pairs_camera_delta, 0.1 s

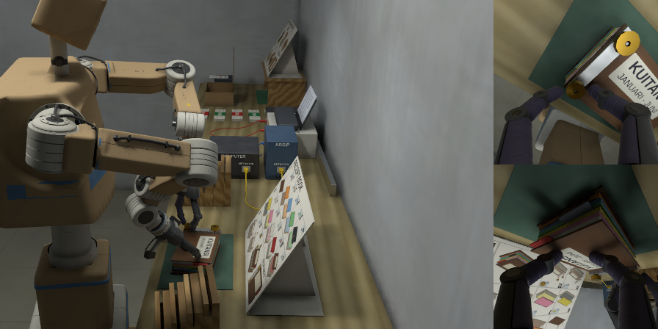R -154 238 1524, 45 55 71, -70 -28 66, 33, tips 0 -25 146, 0 25 147. L -174 174 1650, -3 93 37, 64 30 -71, 32, tips 0 25 146, 0 -24 146. Base. Camera 859, 2 -93 -37

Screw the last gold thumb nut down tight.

R: position x=-1 y=+4 z=+1 rotation rx=-0.3 ry=-0.2 rz=+0.3 grip=+1 thumb thumb_x=+0 thumb_y=-1 thumb_z=+1 index index_x=+0 index_y=+1 index_z=+1 | L: position x=+0 y=+1 z=+0 rotation rx=+0.0 ry=+0.1 rz=+0.0 grip=-12 thumb thumb_x=+0 thumb_y=-5 thumb_z=+0 index index_x=+0 index_y=+10 index_z=+1 | base forward=+0 left=+0 turn_left=+0.0
